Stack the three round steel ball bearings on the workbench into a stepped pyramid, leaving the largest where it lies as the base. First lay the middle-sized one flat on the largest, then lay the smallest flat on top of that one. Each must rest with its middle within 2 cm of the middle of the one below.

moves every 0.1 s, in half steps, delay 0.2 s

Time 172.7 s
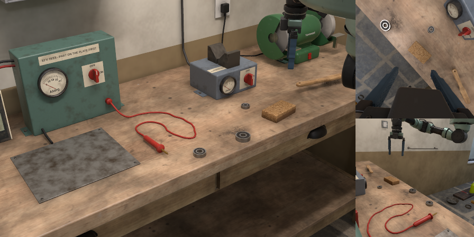C529 R584630575500600500518500598080e639577525

hold
R490504493
R473508480
R448514464
R428520451500500500484
R418524444e472506519
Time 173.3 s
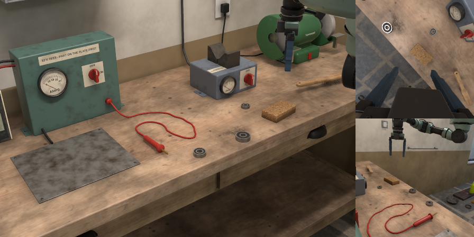C529 R580631573500600500518500598080e639577525

R414526442e461498522
R414526439
R414524439
R413524440
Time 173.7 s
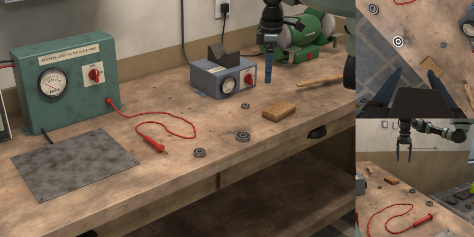C529 R562637560500600500518500598064e632578529

R413526440
R414526442e434506522
R417526442e429504518
R417530442e422510516
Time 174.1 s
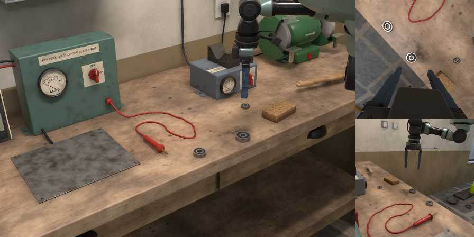C529 R543642547500600500518500598064e619580535

R417536442e417516512
R418542444e416522508
R423552448e422528503
R434562455e432534499
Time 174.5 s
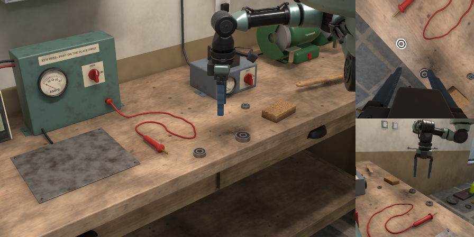C529 R525650534501600500518500598064e602582538

R449570466e445538496
R468564477e465534494
R484552489
R496532498
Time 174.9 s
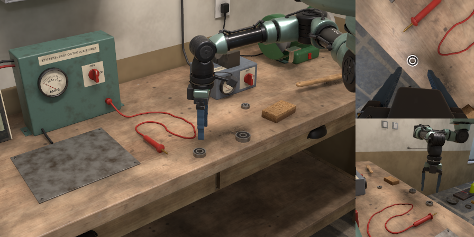C529 R513662525501600500518500598064e586589538

R500512500
hold
R500500500
hold
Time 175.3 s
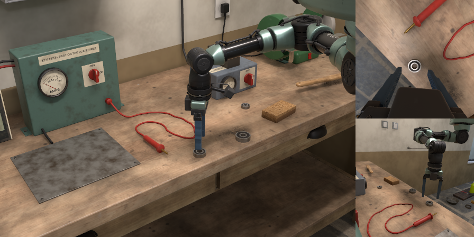C529 R511669524500600500518500598064e584593538

R500510500
R497526500
R497536500
R499536498
R500530500
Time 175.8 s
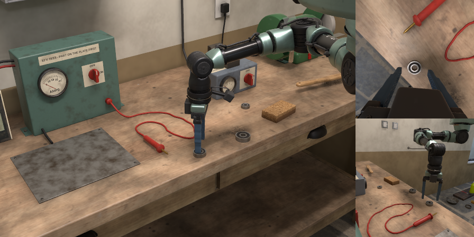C529 R510673524500600500518500598064e583595538

R500522500
R500512500
R500504500e497494500
hold
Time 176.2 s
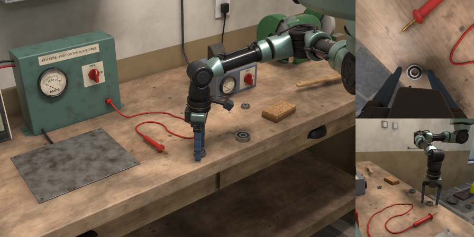C529 R510679524500600500518500598064e583599537

R500500500500500500460
R500500500500500500460
R500500500500500500460
R500498500500500500460
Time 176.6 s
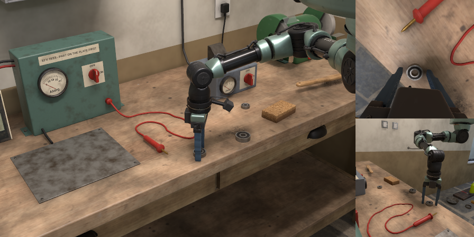C529 R510679524500600500518500598052e582598537

R500498500500500500490
R500500500500500500490
R500500500500500500490
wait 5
R500478500
R505456504
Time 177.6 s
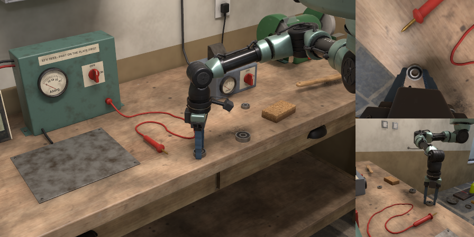C529 R510679524500600500518500598039e582598537

R524440515
R545434526
R566450538e573468508
R580472547
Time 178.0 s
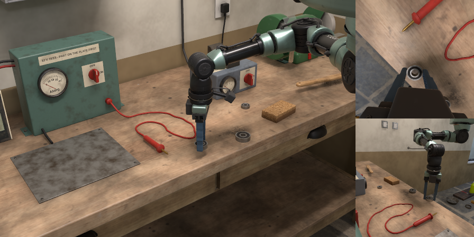C529 R512671525500600500518500598039e586594538

R587490550
R587500550e588490491
R583508548e580492487
R571516542e565500486
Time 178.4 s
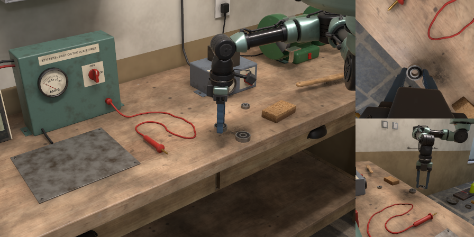C529 R529664535500600500518500598039e604590539

R549524528
R525528516
R509518506
hold
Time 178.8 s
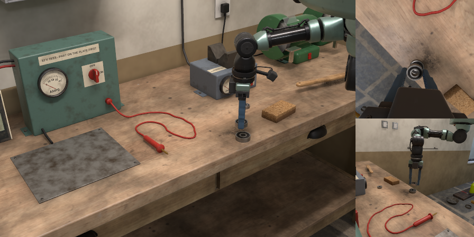C529 R544667544500600500518500598039e618589536

R500500500
hold
R500502500
R500510500
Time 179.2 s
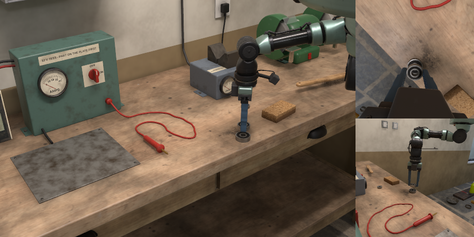C529 R545669544500600500518500598039e618591536

R500520500
R500524500
R500522500
R500516500
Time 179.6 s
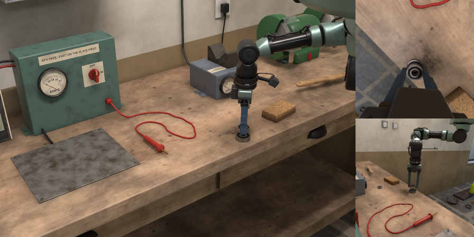C529 R545672544500600500518500598039e618592536

R500510500
hold
R500502500500500500517
R500502500
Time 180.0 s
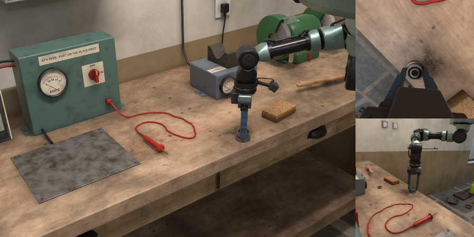C529 R545676544500600500518500598039e618594536

hold
hold
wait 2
R500480500
R500460507
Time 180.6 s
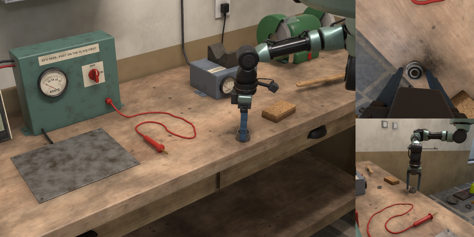C529 R545676544500600500518500598056e618594536

R505450536
R513452568
R516466588
R516482595
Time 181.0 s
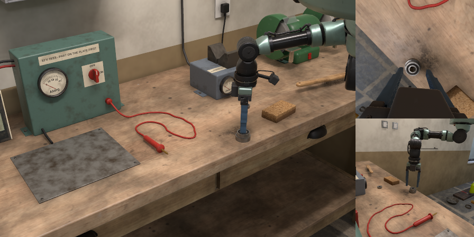C529 R545670546500600500518500598056e619591536

R516492598
R517498600e473496508
R518502601e466496508
R517506600e454506509
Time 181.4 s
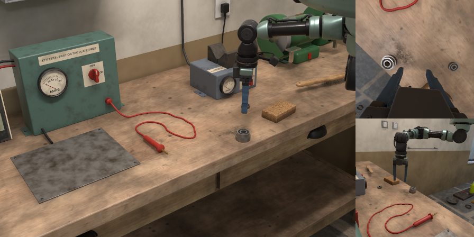C529 R549664568500600499518501598056e616591537

R515510594e449512508
R514516582
R509522556
R504526529
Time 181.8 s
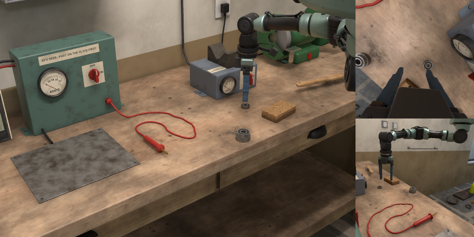C529 R552664587500600499518501598056e606592538

R502518513
hold
hold
hold
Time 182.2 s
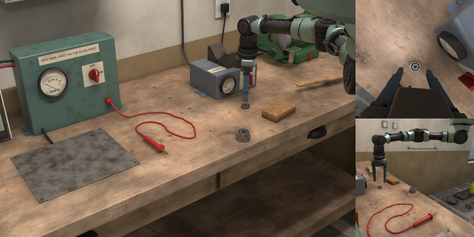C529 R554669598500600499518501598056e600595539

R500518500
R501534502
R500538500
R500534500
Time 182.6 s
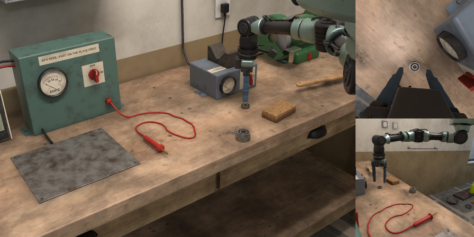C529 R554671598500600500518500598056e600596539

R500528500
R500518500
R500508500
hold
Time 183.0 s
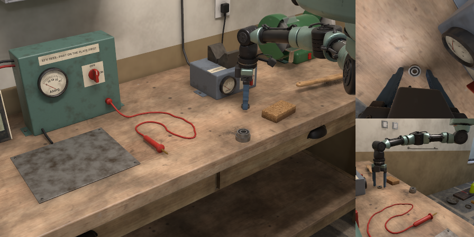C529 R554678598500600500518500598056e598600538

R500500500500500500460
R500500500500500500460
R500500500500500500460
R500500500500500500468
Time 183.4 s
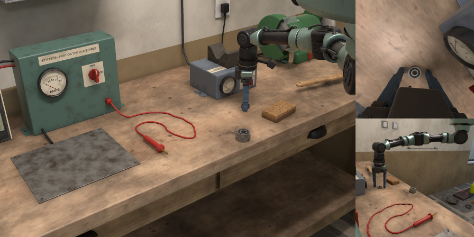C529 R554679598500600500518500598046e598601538

hold
hold
R502480499
R500456493
R494440472e536460501
